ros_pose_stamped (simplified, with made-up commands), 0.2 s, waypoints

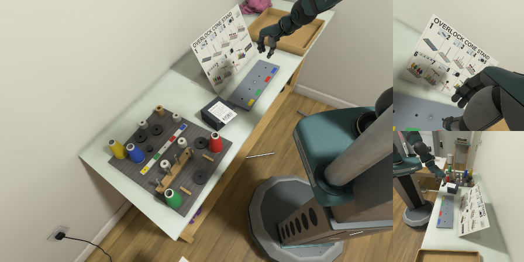R 489 210 1065, 0 0 -100, 91 41 0, 28, tips 15 25 125, 21 68 126, 4 68 126. Base. Camera -231 465 1636, 55 7 -83, -5 -99 -11
pose: {position: {x: 0.4893, y: 0.2096, z: 1.0651}, orientation: {x: 0.542, y: 0.840, z: -0.001, w: 0.000}}
gripper: {position: 0.0283}
thumb: {thumb_x: 0.0148, thumb_y: 0.0251, thumb_z: 0.1246}
index: {index_x: 0.0215, index_y: 0.0684, index_z: 0.1255}
middle: {middle_x: 0.0043, middle_y: 0.0684, middle_z: 0.1256}
base: {forward: 0.0000, left: 0.0000, turn_left: 0.000}

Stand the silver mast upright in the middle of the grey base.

pose: {position: {x: 0.4892, y: 0.1936, z: 1.0645}, orientation: {x: 0.555, y: 0.832, z: -0.001, w: 0.000}}
gripper: {position: 0.0319}
thumb: {thumb_x: 0.0148, thumb_y: 0.0231, thumb_z: 0.1245}
index: {index_x: 0.0215, index_y: 0.0705, index_z: 0.1255}
middle: {middle_x: 0.0043, middle_y: 0.0704, middle_z: 0.1256}
